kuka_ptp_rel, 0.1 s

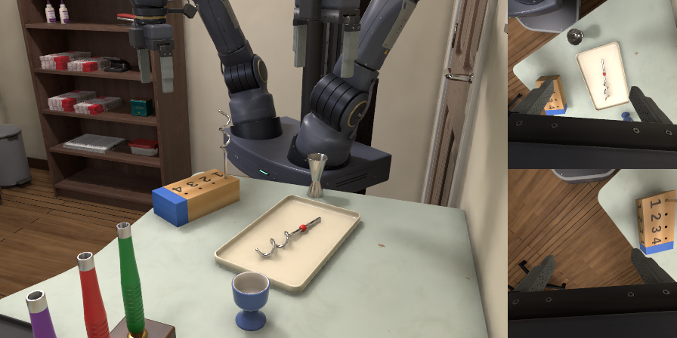R joints -34 35 8 71 -20 88 44, 445 25 1025, 0 0 -100, 0 100 0, 110. L joints 9 -17 2 96 -20 97 -10, 270 355 1091, 0 0 -100, 0 100 0, 110. Torso joints 414. Camera 808 924 1216, -53 -76 -39, -82 57 0

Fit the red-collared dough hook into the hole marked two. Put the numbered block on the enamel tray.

R: PTP_REL {A1 0.15, A2 0.22, A3 0.29, A4 -0.12, A5 -0.17, A6 -0.01, A7 -1.34}
L: PTP_REL {A1 0.20, A2 0.66, A3 -0.07, A4 -0.02, A5 0.00, A6 0.00, A7 0.45}
L: GRIP(70.0)
